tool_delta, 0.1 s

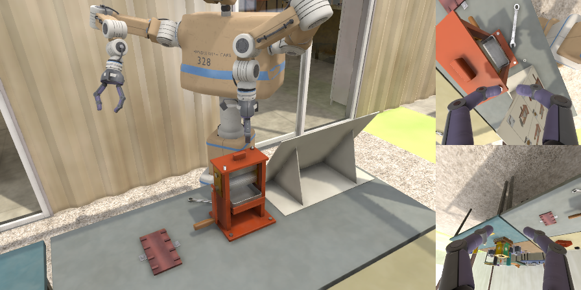R -448 451 1143, -18 84 -50, 97 7 -23, 54, tips 0 -35 146, 0 35 146. L 75 509 941, 1 100 -6, 3 6 100, 23, tips 0 20 131, 0 -19 131. Base. Camera 788, -2 49 87, 100 5 0

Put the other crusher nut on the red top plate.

R501499500500500500501t500500500i500501500 L523540509507500484501t500499500i500500500 B500500500
